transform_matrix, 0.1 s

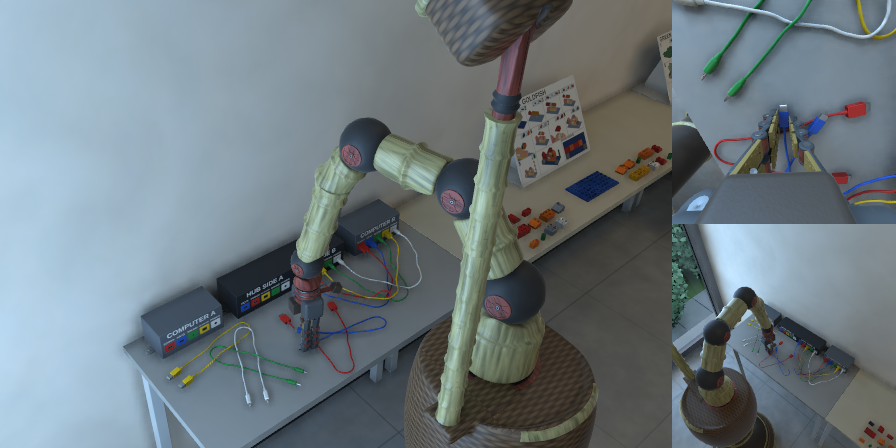R 515 164 23, 0 0 -100, 99 -14 0, 15. Base. Camera -592 879 1423, 65 -46 -61, -57 -82 3
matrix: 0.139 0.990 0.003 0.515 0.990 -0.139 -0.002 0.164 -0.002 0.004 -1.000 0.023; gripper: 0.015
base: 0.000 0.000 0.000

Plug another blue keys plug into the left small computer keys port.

matrix: 0.138 0.990 0.007 0.515 0.990 -0.138 0.000 0.164 0.001 0.007 -1.000 0.021; gripper: 0.031
base: 0.000 0.000 0.001
